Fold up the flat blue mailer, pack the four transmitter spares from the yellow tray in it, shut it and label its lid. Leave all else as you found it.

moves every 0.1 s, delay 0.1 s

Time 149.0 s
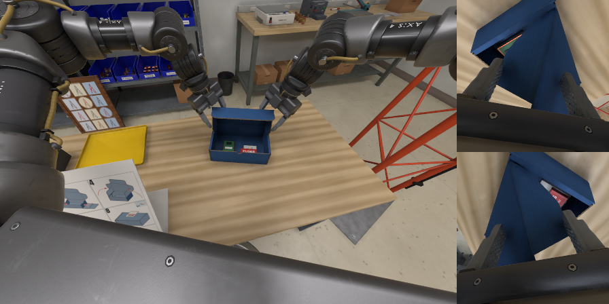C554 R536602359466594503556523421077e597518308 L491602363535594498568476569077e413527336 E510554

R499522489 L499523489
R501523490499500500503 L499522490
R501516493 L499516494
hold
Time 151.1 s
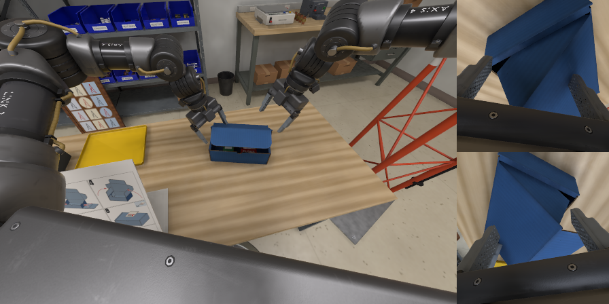C554 R538594355471596502551517415096e599514305 L488612356535594497568476569103e408535337 E510554

R474490489488527486500e448485508
R472497490487527487505
R469500490486527487500
R467503489487526488500e436502507
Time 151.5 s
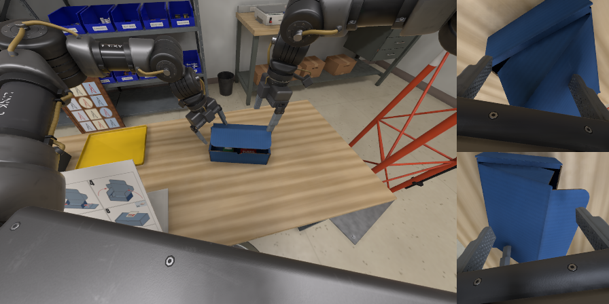C554 R529590351488599494520496402108e581507307 L488613356535594497569476569103e407535337 E510554

R471518490488521489500e443511507
R478532492490514492500e456521509
R488529496493507496500
R496514499
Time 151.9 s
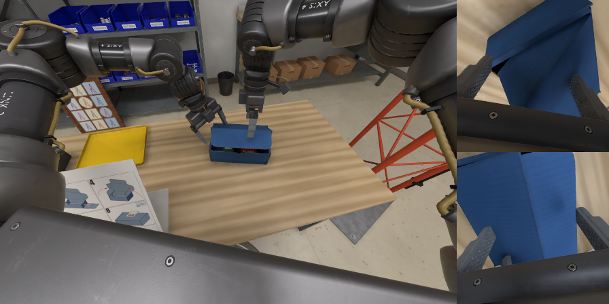C554 R519597347498598480493480402108e560511311 L488613356535593497569476569103e408535337 E510554

hold
hold
hold
R501508497503500499500
